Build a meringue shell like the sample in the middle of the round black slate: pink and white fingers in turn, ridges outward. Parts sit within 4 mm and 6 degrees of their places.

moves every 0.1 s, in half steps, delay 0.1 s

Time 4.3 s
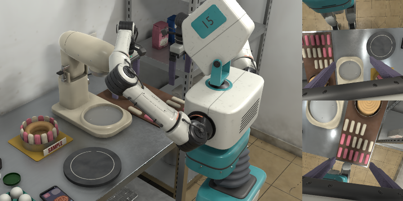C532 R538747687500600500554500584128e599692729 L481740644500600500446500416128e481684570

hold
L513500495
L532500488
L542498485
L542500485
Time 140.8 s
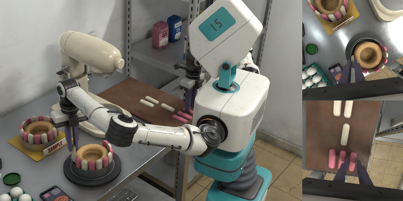C532 R554796698500600500563500578032e616741739 L435774586500600500588500548012e484707529

R500512500 L500538500
R500510500 L501526502
R500508500 L500516500
hold
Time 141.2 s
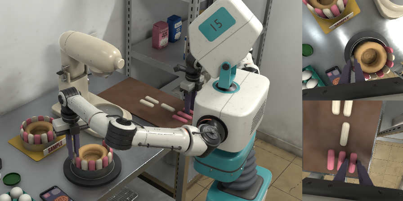C532 R554799698500600500562500578032e616741739 L435781586500600500588500548012e483710529

hold
R500500500500500500491 L500500500500500500508
hold
hold
hold
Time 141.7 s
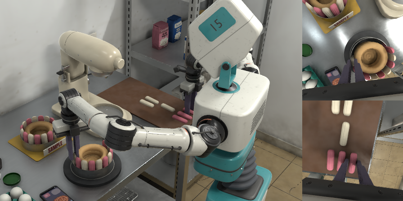C532 R554799698500600500562500578024e616741739 L435782586500600500588500548012e483710529

hold
hold
hold
R498480501 L500482500
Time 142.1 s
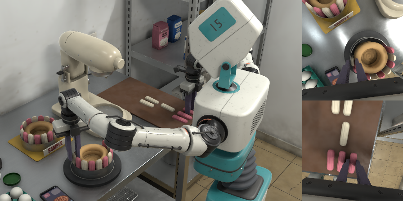C532 R554799698500600500562500578024e616741739 L435782586500600500588500548020e483710529

R497452499e493480503 L501458502
R487436484494510502500 L518444512505496496500
R469432463490524507500 L542446528513490490500
R450448443484536509500 L564460542521486482500
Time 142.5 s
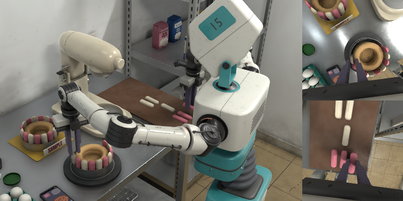C532 R553790697499600498565502576024e614738740 L437774587501600502587498549020e484707529

R434470426477546512500 L577474554525482476500
R426484418472552512500e445504498 L586480559525482472500
R425488415470554511500 L589482560527482471500e510512476
R424488413468554507500 L589480560527480471500e510508476
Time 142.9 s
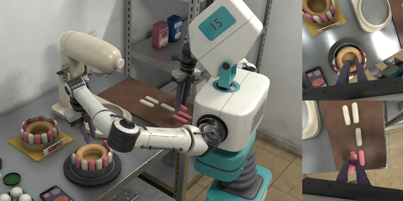C532 R537782679486598483588520544024e597738739 L455767600518596522577472558020e486708523

R422488414466552506500 L589480560526480469500
R423490416463550505500 L587480561525484467500
R423488416461550501500 L584480560523484466500
R425488415461550499500 L571482550519486472500
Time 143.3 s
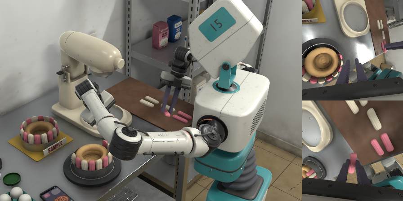C532 R522779663475592468596528506024e587741737 L472763612532586541561448560020e487711519

R425488415458548498500 L552488535515490478500
R423486416457546496500 L530492520510494487500
R424486417456544493500
R430484421457540492500
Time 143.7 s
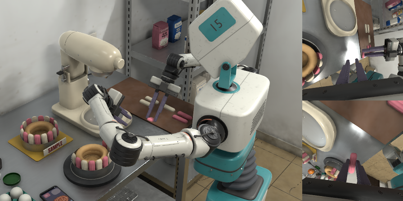C532 R503776642462579451589518459024e571748729 L485760620541575552547433558020e488714516

R435480428463534494500
R446474440474522496500
R460468456484512498500
R471466469
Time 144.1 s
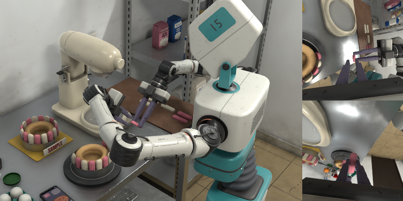C532 R490770627455568443579501439024e561751722 L484760620542574552547433558020e488714516

R481470476498502501500
R487482486
R496494495
hold
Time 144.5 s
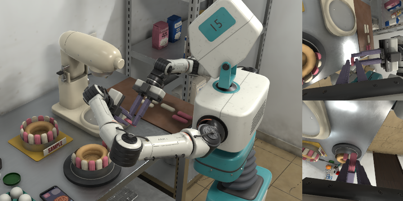C532 R486765623454567442578500437024e557749719 L484760620542574552547433558020e488714516

hold
L500500500499500498492
hold
hold
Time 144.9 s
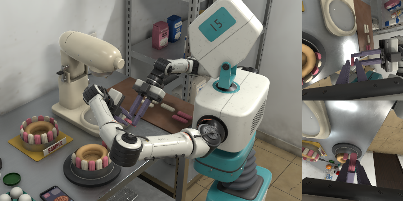C532 R487765623454567442578500437024e557749719 L484760620542574552547433558020e488714517

hold
hold
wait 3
R500500500500500500508
hold
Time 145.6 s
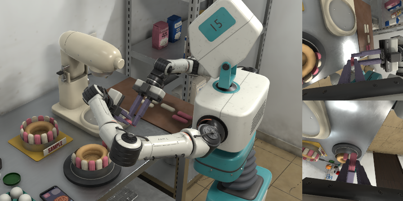C532 R487765623453567442578500437024e557749719 L485760620542574552546433558012e488714517

hold
hold
R502494506
R512480519
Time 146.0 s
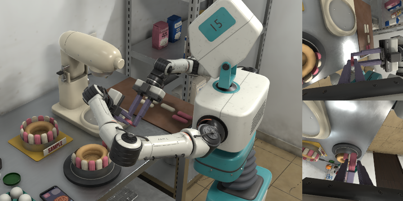C532 R487765623454567442578500437032e557749719 L484760620542574552546433558012e488714517

R526474537505494502500 L497500497497496499500
R537486562520484507500 L483500492484482494500e502482506
R543502580534472507500 L467502484471466488500e501472513
R545516590540464507500 L454500478462452483500e501470517
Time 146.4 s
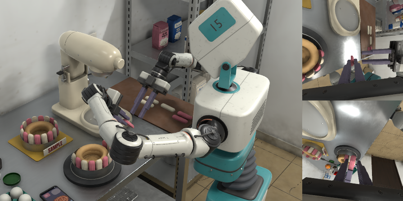C532 R494762636457573447584511447032e565744726 L481760618539578549534438571012e488711518

R544524592543460508500 L445502473457444481500e500468522
R544528594544456505500 L442502470455438482500e500464526
R543526595543454504500 L442500470456436484500
R544526594540452502500 L444500470460434487500
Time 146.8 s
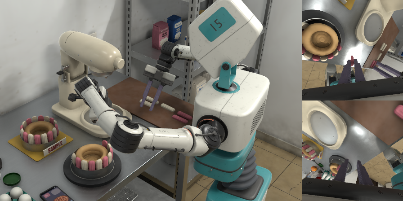C532 R504767656468586460595528483032e574740732 L468760612530588538488464593012e488704523

R544526594539452499500 L444502470461432490500e499478524
R545524596538452497500 L442500470462430492500e498482525
R543524597537450495500 L442500470465430495500e493490525
R544526594534448492500 L443500472468428496500e494490527
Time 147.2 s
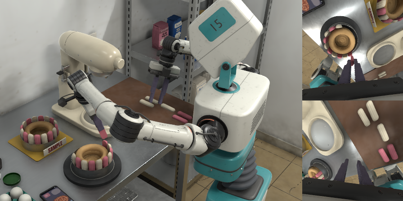C532 R514772677481595476593525527032e582738735 L455760605520595525439492579012e488700528

R544526594531448491500 L443500472470428500500e492494527
R543524597530448489500e533484510 L442498470470428502500e494494527
R543530590527450486500e533476510 L444500470474426505500e495490528
R536544574521458487500e529492507 L444500470475426508500e494494527
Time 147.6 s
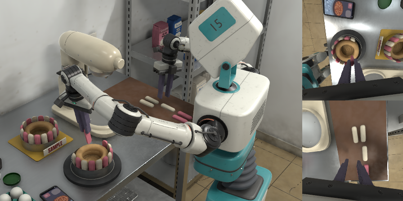C532 R524778698495600493575509565032e590735738 L442760598509599511406504534012e486698535

R525556554516470491500 L447498473478430509500
R513556529509484496500 L456498479484444509500
R504544509504494498500 L471498484490464507500
R503522501 L486500493495482504500
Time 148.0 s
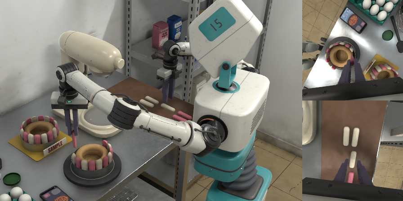C532 R528790706500600500565500576032e594738739 L433759594500600501400500492012e485697540

hold
L500500500
hold
hold
R497508499 L500518500
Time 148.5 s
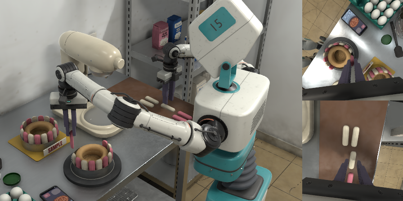C532 R528790706500600500565500576032e594738739 L432760593499600500401499489012e485696540

R497516499 L502536499
R500520500 L500548500
R500520500 L500550500
R500520500 L502552499e488532488
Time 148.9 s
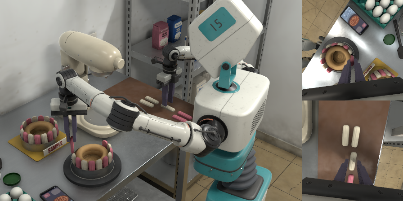C532 R528794705500600500565500576032e594739739 L432768593500600500401500489012e485699539

R500518500 L502550499
R500516500 L502546499
R503514501 L502538499
R503512501 L500528500
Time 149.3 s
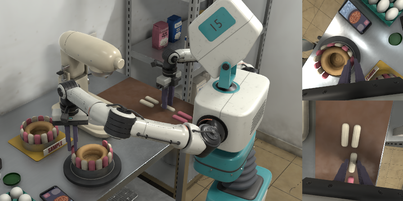C532 R528798706500600500565500576032e595741738 L433779593500600500401500489012e482705537

R500508500 L500518500
L500508500
L500502500
hold
